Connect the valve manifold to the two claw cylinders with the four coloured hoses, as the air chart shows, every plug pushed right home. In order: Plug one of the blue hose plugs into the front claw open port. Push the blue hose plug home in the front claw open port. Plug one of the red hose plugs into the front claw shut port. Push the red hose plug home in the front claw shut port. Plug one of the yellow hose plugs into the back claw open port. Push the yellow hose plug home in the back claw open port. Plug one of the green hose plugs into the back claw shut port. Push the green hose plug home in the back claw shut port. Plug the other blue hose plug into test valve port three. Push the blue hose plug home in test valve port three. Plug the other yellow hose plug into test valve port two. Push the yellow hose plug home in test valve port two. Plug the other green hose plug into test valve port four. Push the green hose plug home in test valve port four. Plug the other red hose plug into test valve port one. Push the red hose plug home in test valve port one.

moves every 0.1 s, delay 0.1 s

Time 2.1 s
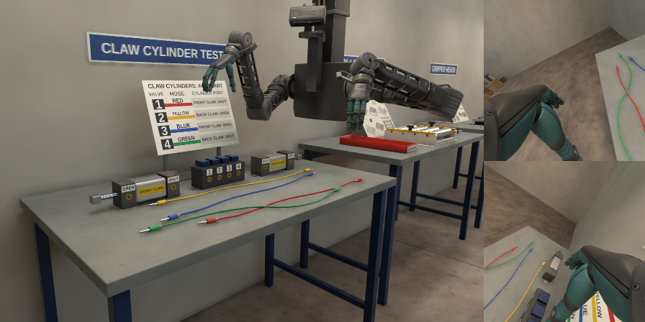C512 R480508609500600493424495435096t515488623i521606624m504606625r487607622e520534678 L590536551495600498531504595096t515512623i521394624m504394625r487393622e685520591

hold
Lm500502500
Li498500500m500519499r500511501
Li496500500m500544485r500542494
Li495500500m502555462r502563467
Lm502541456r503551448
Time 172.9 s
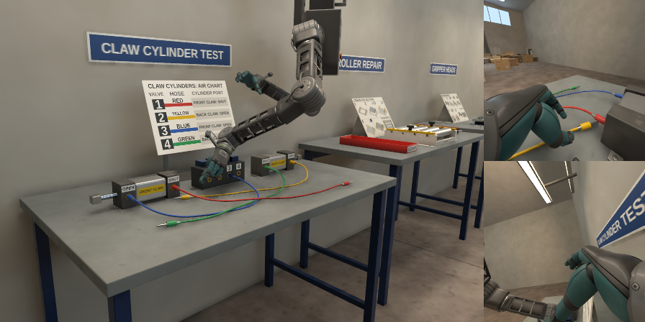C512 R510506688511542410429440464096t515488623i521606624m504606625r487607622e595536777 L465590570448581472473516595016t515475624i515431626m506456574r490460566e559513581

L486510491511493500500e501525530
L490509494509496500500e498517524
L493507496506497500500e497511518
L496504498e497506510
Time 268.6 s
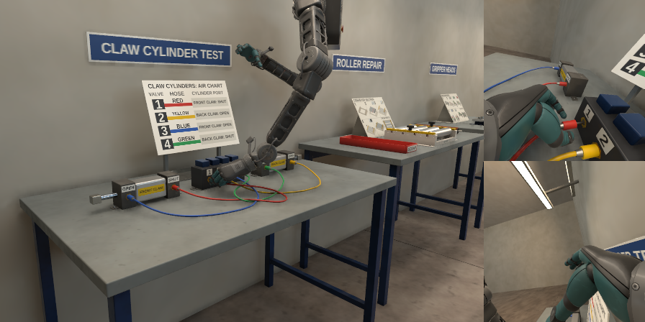C512 R510475688511542410429440464096t515488623i521606624m504606625r487607622e595505777 L477595585447568551570500572016t515475624i515431625m507457574r490460566e564487586

hold
Lt500495500i500504500
Lt500498500i500505500
Lt500501500
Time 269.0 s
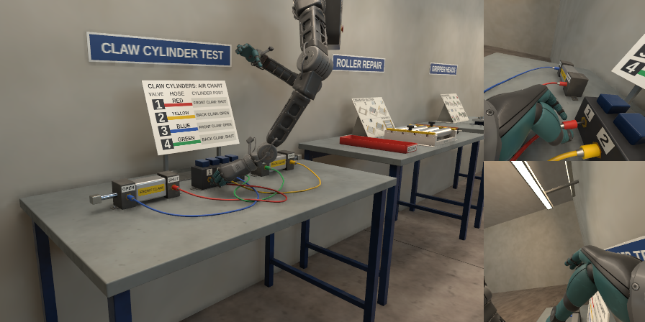C512 R510475688511542410429440464096t515488623i521606624m504606625r487607622e595505777 L478595585447568551570500572010t515471625i515435625m507457574r490460566e564487586

Li500505500
Li500505500
Li500505500
Li501505500
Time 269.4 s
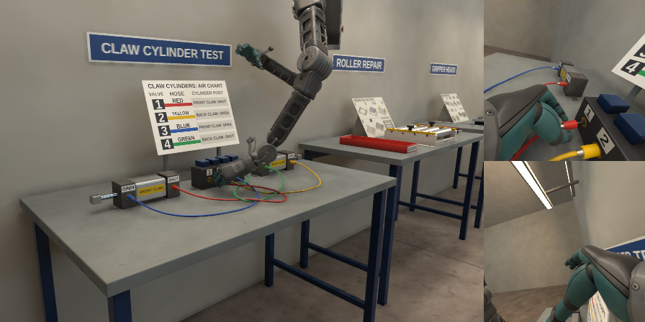C512 R510475688511542410429440464096t515488623i521606624m504606625r487607622e595505777 L478595585447568551569500572009t515472625i516441626m507457574r490460566e564487586

Li501505500
hold
Lt501488497i502510496m500500499r500500499
Lt502479494i503518492m500500497r500500497
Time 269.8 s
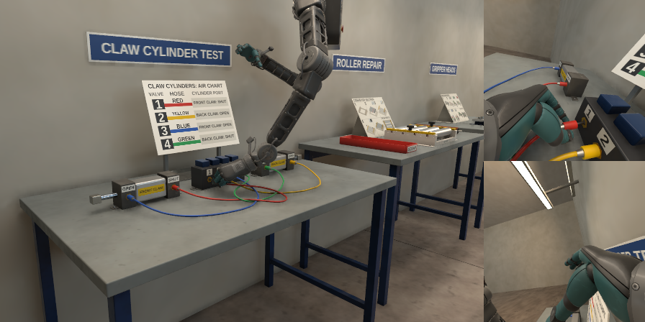C512 R510475688511542410429440464096t515488623i521606624m504606625r487607622e595505777 L478595584447568551569500572008t515473625i516444626m507457574r490460566e564487586

Lt502477493i503519491
Lt502478493i503520491m500500497r500500497
L499499500499502498500t502477492i503521490m500500497r500500497
L498498501498504497500t502476491i502523489m500500497r500500497
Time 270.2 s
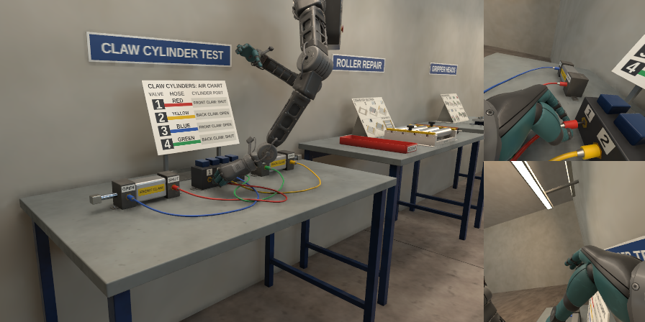C512 R510475688511542410429440464096t515488623i521606624m504606625r487607622e595505777 L478595584447568551569500572004t515470624i519445626m507456571r490460563e564487586

L498498500497504497500t503473490i503526487m500500497r500500497
L498498500497504497500t503471489i505527486m500500497r500500497
L499499500498502498500t502478493i504520491m500500497
Lt501486496i502513495m500500497r500499497
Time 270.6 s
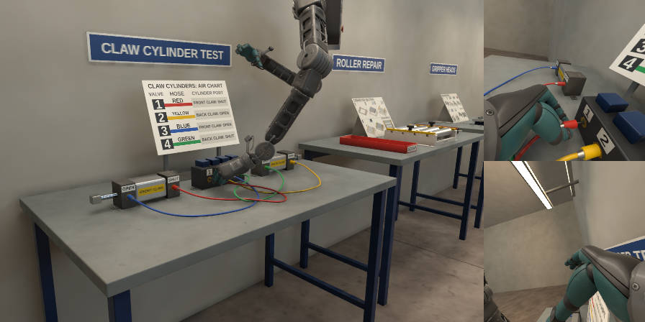C512 R510475688511542410429440464096t515488623i521606624m504606625r487607622e595505777 L477594584453572551573500568004t515469624i516446625m507456567r490460559e564485584

Lt502486496m500500497
Lm500499498
Lm500499498r500498499
hold
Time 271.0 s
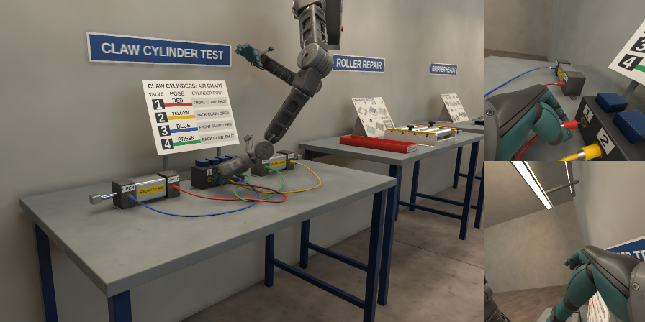C512 R510475688511542410429440464096t515488623i521606624m504606625r487607622e595505777 L477594584453573551573500568005t514470624i516445625m507456564r490459556e564485584

Lt502485495i503515494
L499501501t502484495
L497503503t502483495i503516494
L496504504
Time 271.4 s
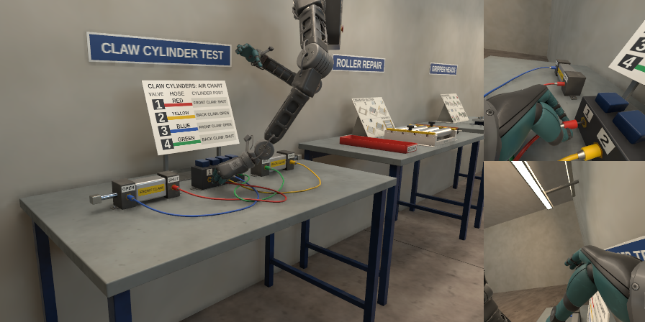C512 R510475688511542410429440464096t515488623i521606624m504606625r487607622e595505777 L477594584453573550573500568005t515470624i517445626m507455563r490457556e564485584

L496503505t502482495i502518493
L496500506t503479493i503521490
L496499507t504476491i504524488
L496499507t505473489i505527486
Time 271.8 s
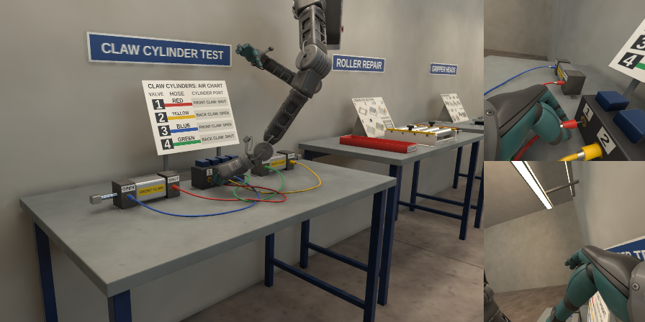C512 R510475688511542410429440464096t515488623i521606624m504606625r487607622e595505777 L476595585453573550573500568004t513469624i516445626m507455563r490457556e563486585

L495499507t506470487i506529484
Lt506467486i507532482
Lt506468486
L496500506
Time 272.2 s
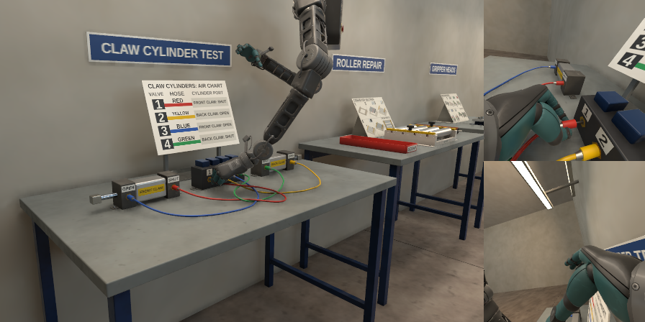C512 R510475688511542410429440464096t515488623i521606624m504606625r487607622e595505777 L476595585454573550573500568003t513468624i516446625m507455563r490457556e564486585

hold
hold
L499500503
L501500500
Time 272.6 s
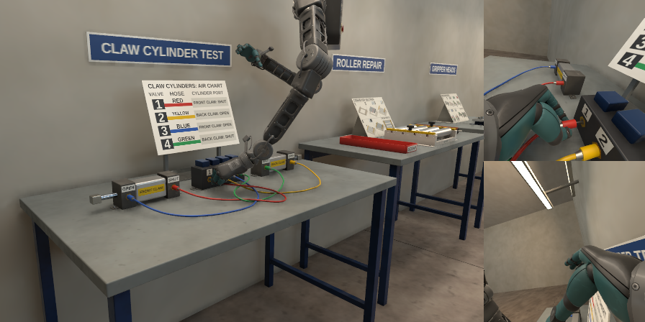C512 R510475688511542410429440464096t515488623i521606624m504606625r487607622e595505777 L476595585453573550573500568003t514468624i516446625m507455563r490457556e563486585

hold
L499500500
L498500501
L498500502
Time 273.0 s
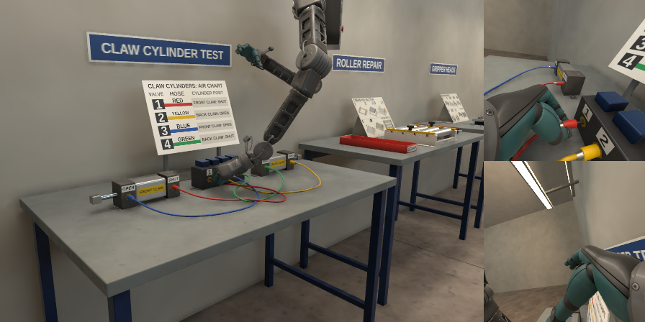C512 R510475688511542410429440464096t515488623i521606624m504606625r487607622e595505777 L476595585453573550573500568003t514468624i516446625m507455563r490457556e563486585

L497501503
L496502503
L496500504
L496498505
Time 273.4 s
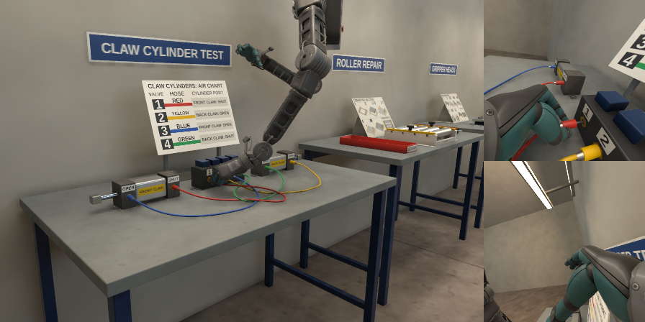C512 R510475688511542410429440464096t515488623i521606624m504606625r487607622e595505777 L476595585453573550573500568003t514468624i516446625m507455563r490457556e563486585

L496498506
L496498506
hold
L498500503
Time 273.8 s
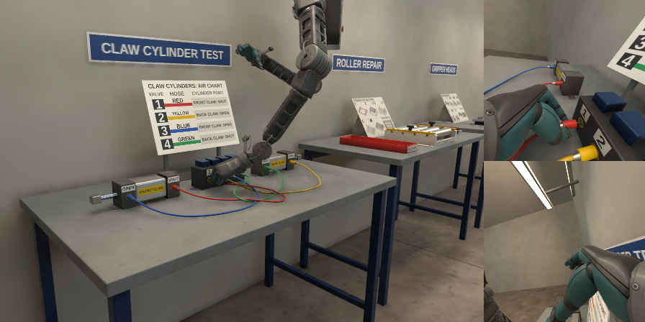C512 R510475688511542410429440464096t515488623i521606624m504606625r487607622e595505777 L475595586453573550573500568003t514468624i516446625m507455563r490457556e563486585

hold
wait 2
L500500501t503483495i503518493
L501500500t499500500i500501500
Lt500502500i500498500
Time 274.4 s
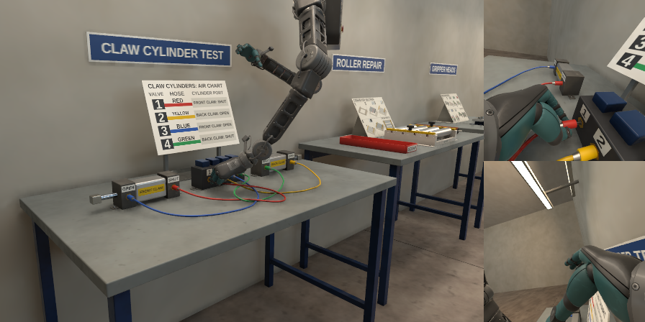C512 R510475688511542410429440464096t515488623i521606624m504606625r487607622e595505777 L475595586453573550573500568004t514469624i516445626m507455563r490457556e563486585

L501501500t500504500i500497500
L504500497t501505500i499492499m500500502r500501502
L507499494t501504500i499491499m500503504r500501505
L508498493t501499500i499494499m500501507r500501505
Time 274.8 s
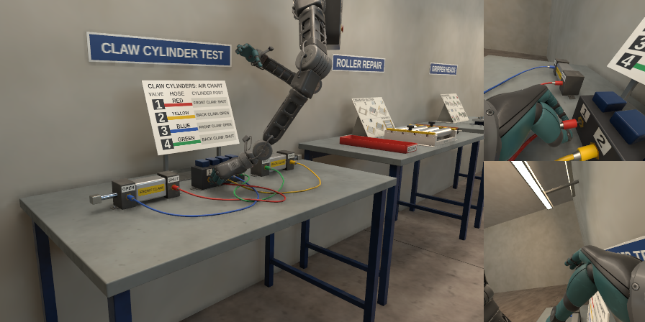C512 R510475688511542410429440464096t515488623i521606624m504606625r487607622e595505777 L476595586453572551573500568010t514472624i516441626m507455563r490457556e563486585

L507498494t501497500i500498500m500500504r500501506
L505498496m500500503r500501505
L502499498m500500502r500501504
hold
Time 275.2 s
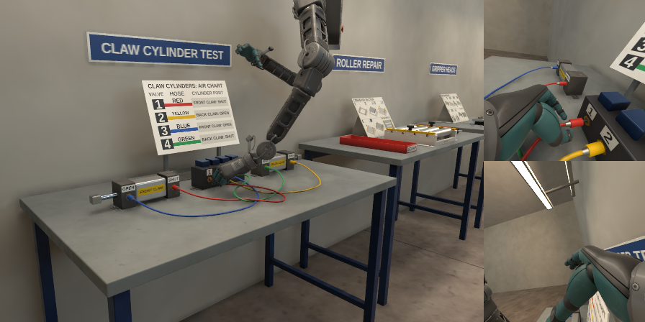C512 R510475688511542410429440464096t515488623i521606624m504606625r487607622e595505777 L479594583453573551573500568011t515472624i515435625m507457569r490459563e565484583

Lt500496500i500504500m499499505r500500501
hold
Lt500496500i500504500
Lt500497500i500505500m500500501
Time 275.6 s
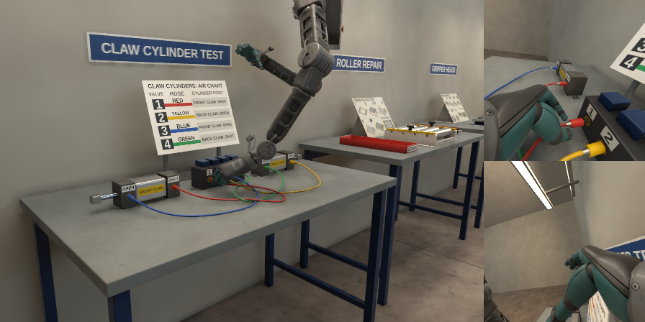C512 R510475688511542410429440464096t515488623i521606624m504606625r487607622e595505777 L479594583453573551573500568006t515468624i516438625m506456574r490459566e565484583

Lt500497500
Lt500497500i500505500
Lt500496500i501505500
Lt500501500i501505500
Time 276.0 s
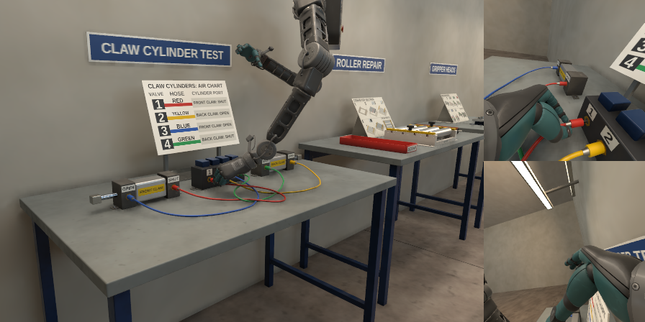C512 R510475688511542410429440464096t515488623i521606624m504606625r487607622e595505777 L479594583453573551573500568001t515465624i516442626m506456574r490459566e565484583

Lt501496499i501505498
Lt501487496i502512495m500500497r500500498
Lt502478492i503521490r500500497
Lt502476491i504523490m500500497
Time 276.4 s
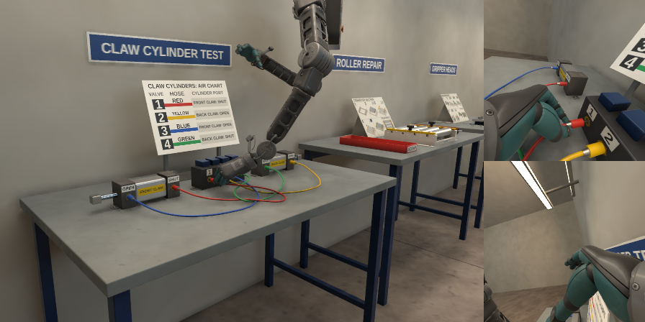C512 R510475688511542410429440464096t515488623i521606624m504606625r487607622e595505777 L479594583453573551573500568000t515465624i516445625m506456574r490459565e565484583

Lm500500497r500500497
L498499503m500500497r500500497
L497499504m500500497e497499499
L495499506t503477491m500500497r500500497
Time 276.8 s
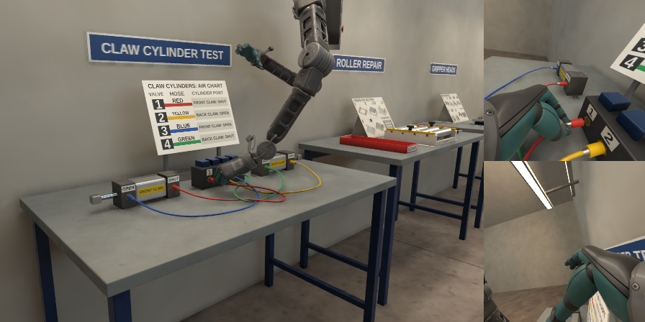C512 R510475688511542410429440464096t515488623i521606624m504606625r487607622e595505777 L479594583453573550573500568000t515463624i517445626m506456569r490459561e565484583

L494499507
L493499508i504523489m500500497r500499497
L492499509
Lm500500497
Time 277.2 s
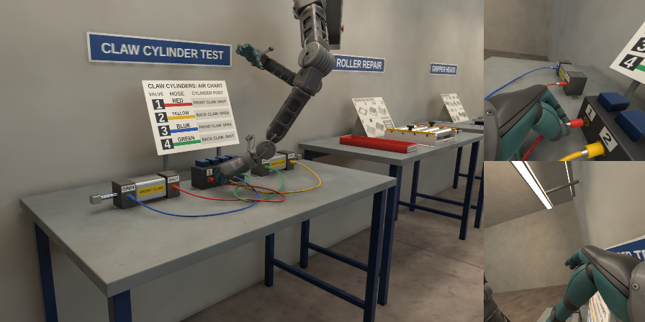C512 R510475688511541410429440464096t515488623i521606624m504606625r487607622e595505777 L478594583454573550573500568000t513463624i516445626m506456566r490459557e565484583

L494500509m500499498r499499499
hold
hold
L492499510
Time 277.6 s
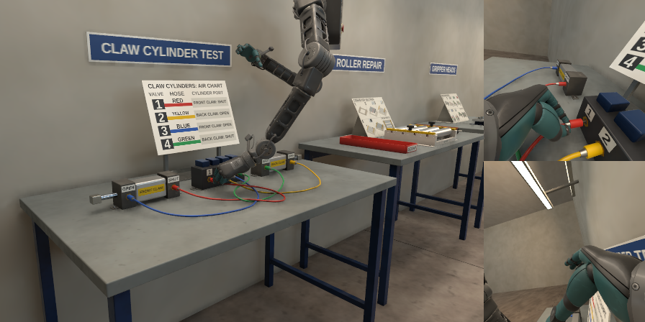C512 R510475687511541410429440464096t515488623i521606624m504606625r487607622e595505777 L478594584454573550573500568000t513463624i516445626m506455563r489458556e565484583

L490499512
L489499514
L487499515
L486499516
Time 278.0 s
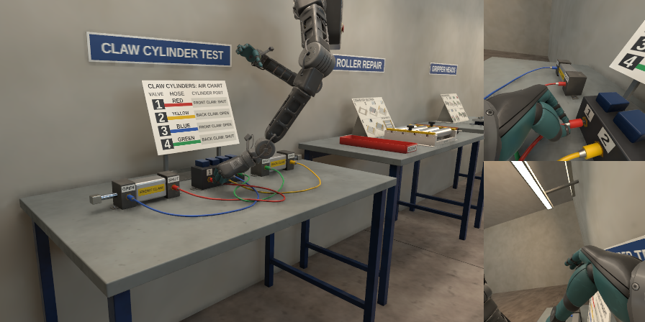C512 R510475687511541410429440464096t515488623i521606624m504606625r487607622e595505777 L478594584454574549573500568000t512463624i516445626m506455563r489458556e565484583

L488499515
hold
L492499512501501501500
hold
hold
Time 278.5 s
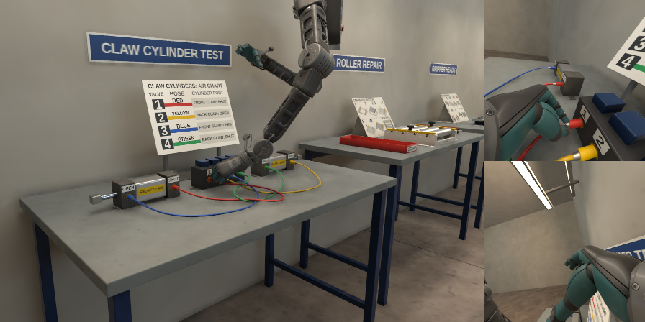C512 R510475687511541410429440464096t515488623i521606624m504606625r487607622e595505777 L476594586454574549573500568000t512463624i516445626m506455563r489458556e565485584

L496500505
L500501500m500500499r500499500
L501501500t504486494i502515493m500500502r500500502
L500501501t503500499i500499498m500501505r501502506
